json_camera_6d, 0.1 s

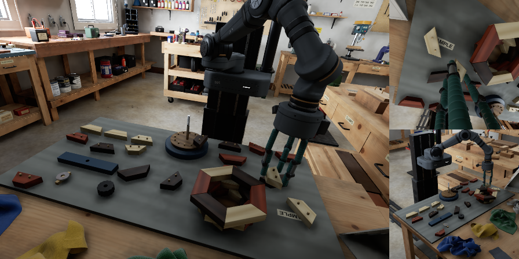R 232 124 580, -13 89 44, -60 28 -75, 52. Base. Camera 459, 8 -88 -47
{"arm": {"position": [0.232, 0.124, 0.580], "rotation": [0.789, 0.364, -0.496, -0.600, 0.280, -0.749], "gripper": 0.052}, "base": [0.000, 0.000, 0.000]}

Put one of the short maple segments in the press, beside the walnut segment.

{"arm": {"position": [0.215, 0.083, 0.630], "rotation": [0.857, 0.325, -0.400, -0.500, 0.331, -0.800], "gripper": 0.043}, "base": [0.000, 0.000, 0.000]}
